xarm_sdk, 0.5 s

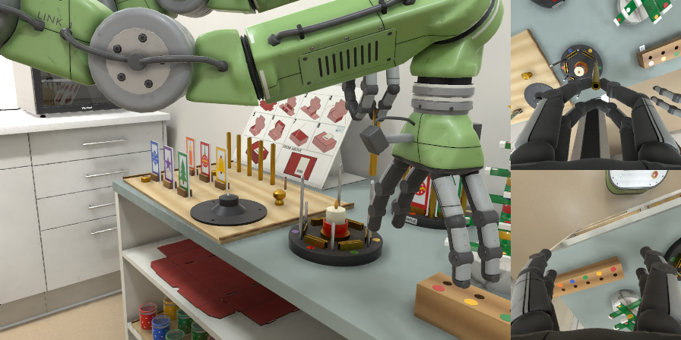R 484 -332 147, 0 0 -100, 0 100 0, 126, tips 18 -74 147, 18 74 147, -18 74 147, -18 -74 147. L 563 -78 262, 0 0 -100, -9 -100 0, 6, tips 18 11 146, 18 -12 146, -18 -5 145, -18 6 145. Base. Camera 145 -712 353, 32 91 -25, 94 -33 1
right.set_servo_cartesian([484.3, -331.5, 147.3, 180.0, -0.1, 180.0])
right.set_gripper_position(850)
right.move_thumb(18.4, -73.8, 146.7)
right.move_index(18.4, 73.7, 146.7)
right.move_middle(-18.4, 73.7, 146.7)
right.move_ring(-18.4, -73.7, 146.7)
left.set_servo_cartesian([563.1, -77.6, 261.5, -180.0, 0.1, -4.9])
left.set_gripper_position(41)
left.move_thumb(18.1, 10.6, 146.2)
left.move_index(18.4, -11.5, 146.3)
left.move_middle(-18.4, -4.7, 144.9)
left.move_ring(-18.4, 5.5, 145.0)
base.move(0.0, 0.0, 0.0)

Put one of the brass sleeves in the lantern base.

right.set_servo_cartesian([484.3, -331.8, 147.2, 180.0, -0.2, 180.0])
left.set_servo_cartesian([562.7, -78.0, 250.7, -180.0, 0.0, -4.9])
left.set_gripper_position(0)
left.move_thumb(18.1, -6.5, 137.8)
left.move_index(18.4, 13.1, 133.9)
left.move_middle(-18.4, 15.8, 133.2)
left.move_ring(-18.4, -15.2, 133.4)
base.move(0.1, 0.0, 0.0)
